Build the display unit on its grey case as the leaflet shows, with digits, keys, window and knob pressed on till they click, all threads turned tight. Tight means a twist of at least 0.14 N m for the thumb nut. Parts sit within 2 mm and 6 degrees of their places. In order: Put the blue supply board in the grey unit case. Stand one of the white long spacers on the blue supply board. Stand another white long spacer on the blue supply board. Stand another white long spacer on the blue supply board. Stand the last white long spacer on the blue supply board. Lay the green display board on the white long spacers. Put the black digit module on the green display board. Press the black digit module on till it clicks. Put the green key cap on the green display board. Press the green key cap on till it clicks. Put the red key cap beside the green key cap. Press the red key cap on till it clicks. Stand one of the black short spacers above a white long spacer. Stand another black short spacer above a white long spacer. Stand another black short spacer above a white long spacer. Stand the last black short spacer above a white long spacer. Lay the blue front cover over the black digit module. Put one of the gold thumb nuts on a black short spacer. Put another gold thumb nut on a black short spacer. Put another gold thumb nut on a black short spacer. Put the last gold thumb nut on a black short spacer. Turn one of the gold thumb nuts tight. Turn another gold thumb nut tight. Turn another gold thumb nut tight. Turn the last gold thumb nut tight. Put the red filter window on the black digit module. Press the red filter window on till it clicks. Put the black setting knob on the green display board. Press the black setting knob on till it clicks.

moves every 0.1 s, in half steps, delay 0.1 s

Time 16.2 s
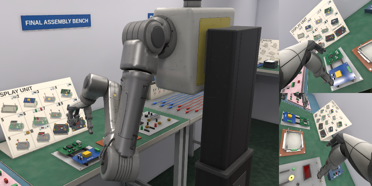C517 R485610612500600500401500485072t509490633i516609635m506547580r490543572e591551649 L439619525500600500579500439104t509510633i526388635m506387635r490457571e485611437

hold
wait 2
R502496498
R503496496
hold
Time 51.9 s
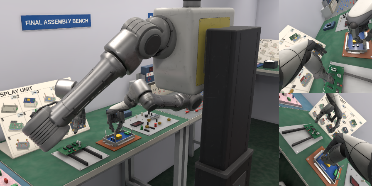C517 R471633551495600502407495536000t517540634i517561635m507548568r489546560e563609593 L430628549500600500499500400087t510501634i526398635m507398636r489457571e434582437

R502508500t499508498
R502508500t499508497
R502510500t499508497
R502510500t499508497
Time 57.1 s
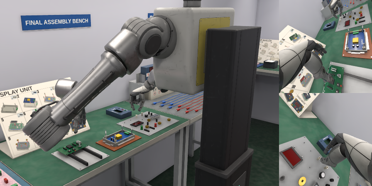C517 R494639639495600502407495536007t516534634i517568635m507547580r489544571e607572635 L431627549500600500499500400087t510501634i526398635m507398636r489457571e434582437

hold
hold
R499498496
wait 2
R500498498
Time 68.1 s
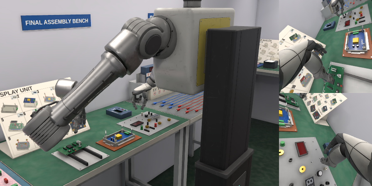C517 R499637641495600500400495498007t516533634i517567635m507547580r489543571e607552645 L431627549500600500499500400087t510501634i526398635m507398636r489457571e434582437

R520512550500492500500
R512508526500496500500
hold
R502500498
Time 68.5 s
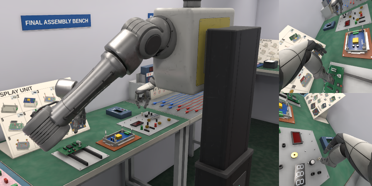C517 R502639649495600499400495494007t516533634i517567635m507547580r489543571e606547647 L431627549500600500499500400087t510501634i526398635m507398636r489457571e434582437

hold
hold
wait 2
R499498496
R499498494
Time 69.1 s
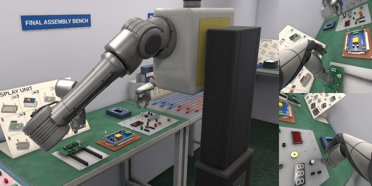C517 R502639649495600499400495494007t516533634i517567635m507547580r489543571e606547647 L431627549500600500499500400087t510501634i526398635m507398636r489457571e434582437

hold
hold
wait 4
R502508498
R502518498
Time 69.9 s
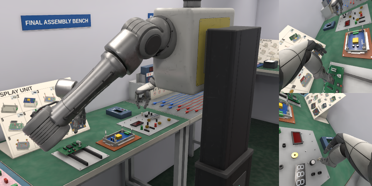C517 R502639648495600499400495494007t516533634i517567635m507547580r489543571e606547647 L431627549500600500499500400087t510501634i526398635m507398636r489457571e434582437

R502530498
R500536498
R500534498
R500522500t500501500
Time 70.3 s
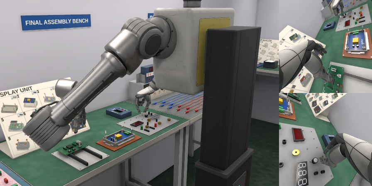C517 R502646648495600499400495494007t516533634i517567635m507547580r489543571e605551646 L431627549500600500499500400087t510501634i526398635m507398636r489457571e434582437

R500510498502498500500t500504500i500496500
hold
Rt500503500i500496500
Rt500503500i500496500
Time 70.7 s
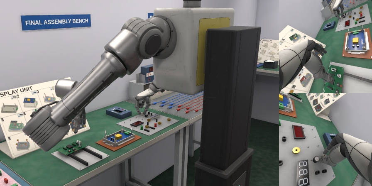C517 R502648648495600500400495493002t516537634i517564635m507547580r489543571e604553645 L431627549500600500499500400087t510501634i526398635m507398636r489457571e434582437

Rt500503500
Rt500501500i500499500
Rt500503499i501496499m500500499
Rt500505498i501494498m500500496r500500497
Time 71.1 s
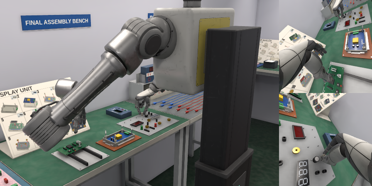C517 R502648648495600500400495493000t516538634i517562636m507547580r489543571e604553645 L431627549500600500499500400087t510501634i526398635m507398636r489457571e434582437

Rt500503499i501497499
Rt500504499i500496499m500500496r500500497
Rt500504499m500500497r500501497
hold
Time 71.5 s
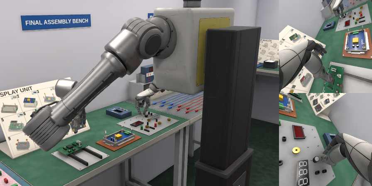C517 R502648648495600500400495493000t517538634i517561636m507547575r489544567e604553645 L431627549500600500499500400087t510501634i526398635m507398636r489457571e434582437

R500496498
R501486496
R501474492500502500500
R497470471500504500500
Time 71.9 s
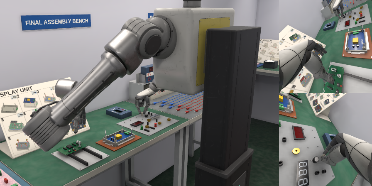C517 R502646648495600500400495493000t517538634i517561636m507547574r489544566e604553645 L430628549500600500499500400087t510501634i526398635m507398636r489457571e434582437

R493474444498508500500t500505499i501495498m500500498r500501499
R487474417500514500500
R484470398500518500500t500506498i501494498r500501498e514564466
R481470385500518500500t501507498m500500498
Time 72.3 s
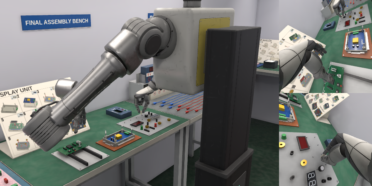C517 R500641636495600500400495500000t517538634i517560635m507547573r489545565e609558642 L431627549500600500499500400087t510501634i526398635m507398636r489457571e434582437

R479472383500518500500t501508498i501493498m500501498r500500498
R479474381500520500500t500508498i501492498m500501497r500501498
R481474381500520500500t500508498r500501498
R481476379500518500500t500507498i501492497m500500498r500501498
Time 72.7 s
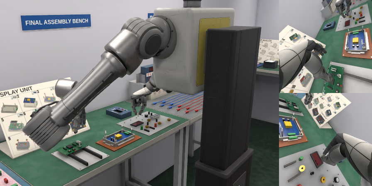C517 R495634609495600501401495516000t517539634i517560636m507548570r489546562e607578630 L430628549500600500499500400087t510501634i526398635m507398636r489457571e434582437

R481478379500518500500t500507498
R481482379500518500500e438586431
R481484383500518500500e433580426
R483488396500516500500e435570424
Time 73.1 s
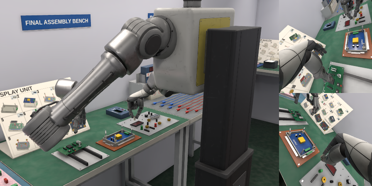C517 R491631584495600501404495529000t517539634i517560635m507548569r489547561e596596616 L430627549500600500499500400087t510501634i526398635m507398636r489457571e434582437

R488496413500514500500e447556430
R493508444500508498500
R499516471500504498500
R502514490
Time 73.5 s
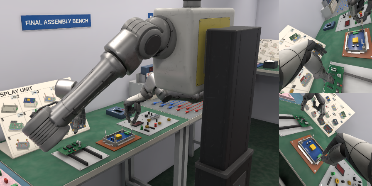C517 R489631572496600502407495536000t517539634i517560635m507548569r489547561e589604606 L430628549500600500499500400087t510501634i526398635m507398636r489457571e434582437

Rt501505499i501496499
Rt500503499i500497499m500500502r500499502
Rt500504499m500499503r500499503
Rm499499503r500499503
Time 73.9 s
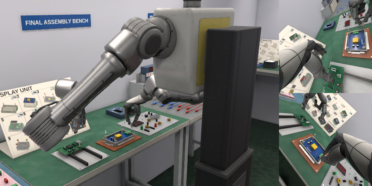C517 R489632571496600502407495536000t517539634i517561635m507548570r489546562e589605605 L430628549500600500499500400087t510501634i526398635m507398636r489457571e434582437

Rm499499502r500499502
R502498502
hold
R502498502
hold
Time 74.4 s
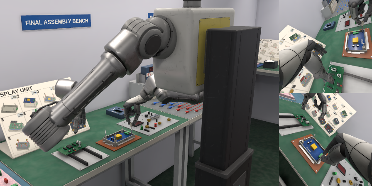C517 R489632572496600502407495536000t517539634i517561635m507547572r489545564e589604605 L430628549500600500499500400087t510501634i526398635m507398636r489457571e434582437

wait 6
R504500501
R504504501
R502508500
R502510498
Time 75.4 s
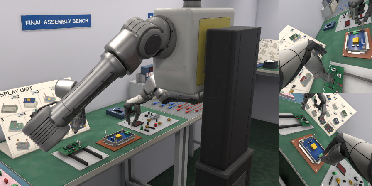C517 R489633572496600502407495536000t517539634i517561635m507547572r489545564e589604605 L430628549500600500499500400087t510501634i526398635m507398636r489457571e434582437

R502510498
R502508498
R502508500
R502510500
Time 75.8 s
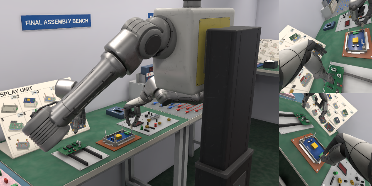C517 R489635572496600502407495536000t517539634i517561635m507547572r489545564e590605604 L430628549500600500499500400087t510501634i526398635m507398636r489457571e434582437

R502510500
R502510498
R502510498
R502510500
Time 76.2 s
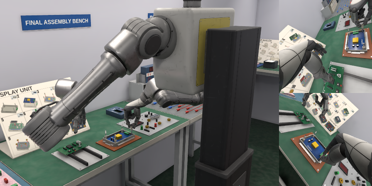C517 R489637572496600502407496536000t517539634i517561635m507547572r489545564e590605604 L430628549500600500499500400087t510501634i526398635m507398636r489457571e434582437

R502510500
R502510500
R502510500
R502510500
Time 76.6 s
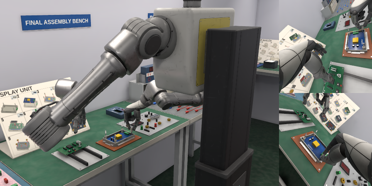C517 R489640572496600502407496536000t517539634i517561635m507547572r489545564e591605603 L430628549500600500499500400087t510501634i526398635m507398636r489457571e434582437

R502510500
R502510498
R502510498
R502510498
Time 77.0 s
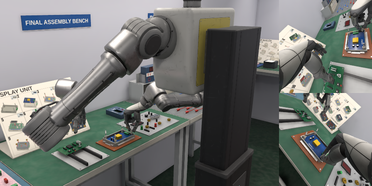C517 R489642572496600502407495536000t517539634i517561635m507547572r489545564e592605603 L430628549500600500499500400087t510501634i526398635m507398636r489457571e434582437

R502510500e501496504
Re501496504
R502502500
hold
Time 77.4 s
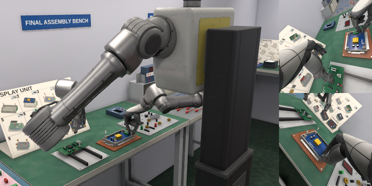C517 R489644572496600502407495536000t517539634i517561635m507547572r489545564e592605603 L430628549500600500499500400087t510501634i526398635m507398636r489457571e434582437

hold
hold
Rt500502499i500498499m500500501
Rt500501500i500499500m500500501
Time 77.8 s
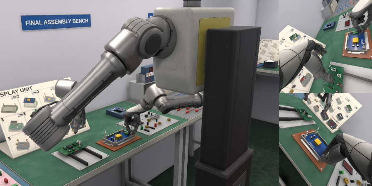C517 R489644572496600502407495536000t517539634i517561635m507547572r489545564e592605603 L430628549500600500499500400087t510501634i526398635m507398636r489457571e434582437

Rt500499500i500501500m500500499
Rm500500499
Rt500499500i500501500
Rt500499500i500502500
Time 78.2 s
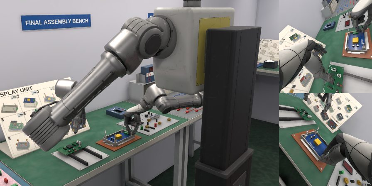C517 R489644572496600502407495536001t516537634i517562635m507547572r489545564e592605603 L430628549500600500499500400087t510501634i526398635m507398636r489457571e434582437

Rt500498500i500503500
Rm500500501r500500501
Rt500499500i499502500m500499503r500499504
Rm500498504r500499505
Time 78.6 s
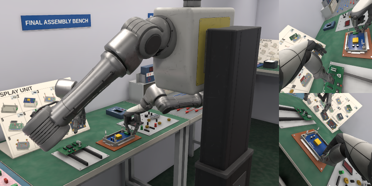C517 R489644572496600502407495536004t516535634i517565635m507547573r489544566e592605603 L430628549500600500499500400087t510501634i526398635m507398636r489457571e434582437

R504490501t500497500i499504500m500499504r500499505 L502496498500498502500
R504476499t499494500i499507500 L501492496500490502500
R502460500t499491500i500509500m500500502 L495492491500476500500
R500448500t499491500i500509500m500501502e481496515 L490500484502460500500
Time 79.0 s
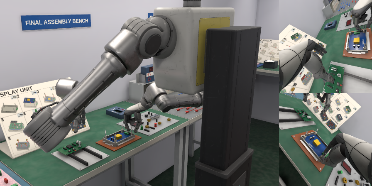C517 R489641572496600502407495536010t515531634i516570635m507546577r489543571e592605603 L430627549500600500503500400087t510501634i526398635m507398636r489457571e435583436

R500446514500496500500 L487512478502444500500
R498454534500488500500m500501502 L485522471502430502500
R496466560500478498500r500500501 L483526471500426502500
R494472586498468498500 L484526475500428502500
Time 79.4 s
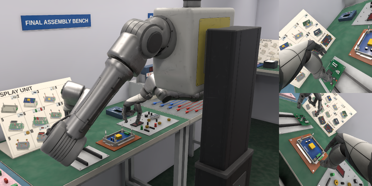C517 R488632576496600501405495531022t514524634i517577635m507547580r489543571e590602609 L427630544500600501544501410087t510501634i526398635m507398636r489457571e446592434

R491474604499460496500 L489526480500442502500
R490478608499458496500e514382612 L492524487499460504500
R491484604500460498500e510382597 L495518491499478504500
R492488596500464498500e505392578 L499508494500490502500
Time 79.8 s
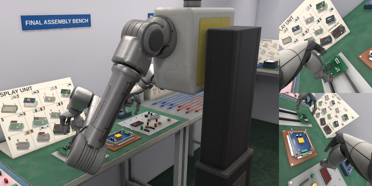C517 R486627597499600500400499503022t514524634i517577635m507547580r489543572e592583630 L424635540499600501573502432087t510501634i526398635m507398636r489457571e461603437

R493496576498472498500
R495502552498482500500
R498506526500492500500
hold
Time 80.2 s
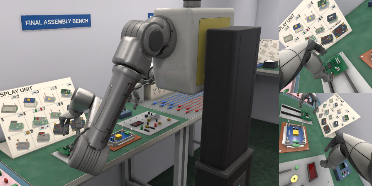C517 R485627611500600500401500486022t514524634i517577635m507547580r489543572e593566642 L424635540498600501575502434087t510501634i526398635m507398636r489457571e463604438

hold
R502500498500500500500
hold
hold
hold
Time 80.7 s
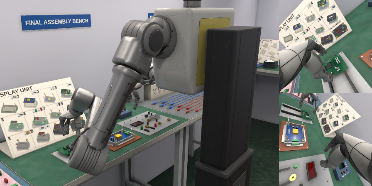C517 R485627612500600500401500485022t514524634i517577635m507547580r489543572e593565642 L424635540498600501575502434087t510501634i526398635m507398636r489457571e462604438

hold
hold
hold
hold
R501498496
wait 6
L502508498
L500518498
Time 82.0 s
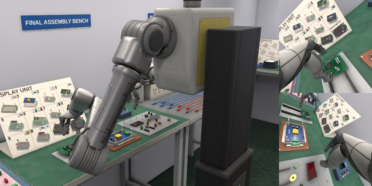C517 R485627611500600500401500485022t514524634i517577635m507547580r489543572e593565642 L424635540498600501575502434087t510501634i526398635m507398636r489457571e463604438

L500530498
L500536498
L503542496
L503540496
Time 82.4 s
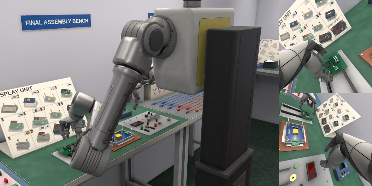C517 R485627611500600500401500485022t514524634i517577635m507547580r489543572e593565642 L424641540498600501575502433087t510501634i526398635m507398636r489457571e465605438

L500530498
L500520500t500499500i500502500m500501500
L500510498t501496500i500505500m500504500
Li500505500
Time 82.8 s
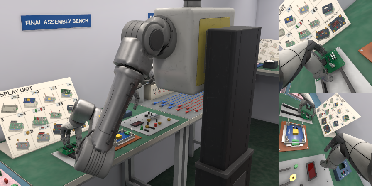C517 R485627611500600500401500485022t514524634i517577635m507547580r489543572e593565642 L424648540498600501575502434086t510501634i526398635m507398636r489457571e467606437

Lt501496500i500505500m500505500
Lt501496500i500504500m500505500
Lt501496500m500504500
Lt500497500m500500499
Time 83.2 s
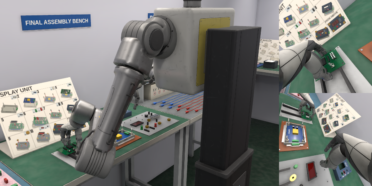C517 R485627611500600500401500485022t514524634i517577635m507547580r489543572e593565642 L424648540498600501575502434075t511496634i526404635m507404636r489457571e467606437

Lt500493500i499504500m500502499r500500497
Lt500493500
Lt500492500i500506500m500504500r500500497
Lt500492500m500505500r500500497
Lt500492500r500500497
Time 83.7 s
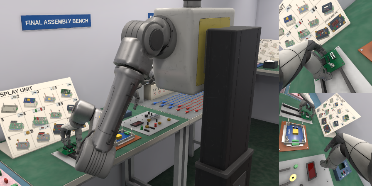C517 R485627611500600500401500485022t514524634i517577635m507547580r489543572e593565642 L424648540498600501575502434073t511494634i526405635m507405635r489457568e467606437

Lt500492500m500504500r500500497
L502496500t500492500r500499497
L502484500t500492500
L504468501t500492500r500499498
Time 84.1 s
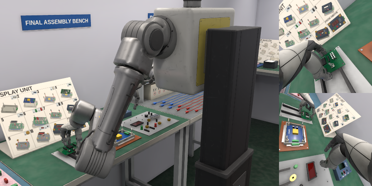C517 R485627611500600500401500485022t514524634i517577635m507547580r489543572e593565642 L424648540498600501575502434073t511494634i526406635m507405635r489456564e467606437

L515458507t500492500r500499499e488498508
L534454516t500492500r500499499e495504519
L562456533500498498500t500492500e510514536
L586460545t500492500e526524553
